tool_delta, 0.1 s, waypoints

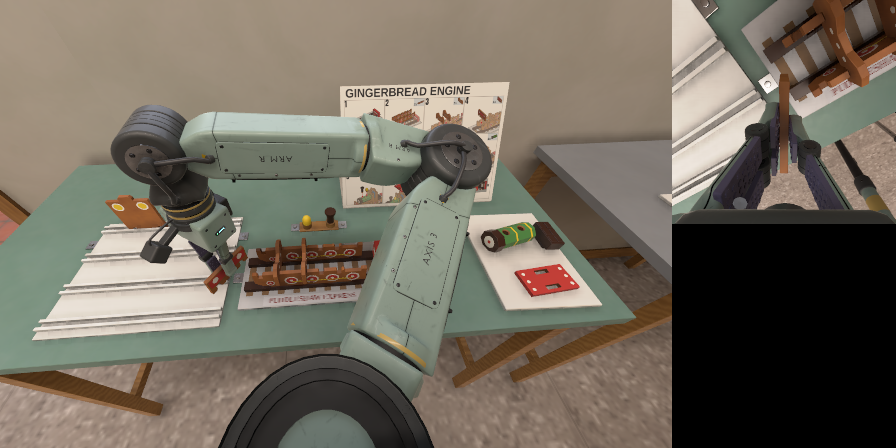R -204 405 264, 0 100 0, 88 0 -48, 8. Base. Head -5 48. Camera 500, 0 74 67, 100 0 0

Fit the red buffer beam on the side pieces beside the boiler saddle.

R520511495500500473501 B500500500 E502500
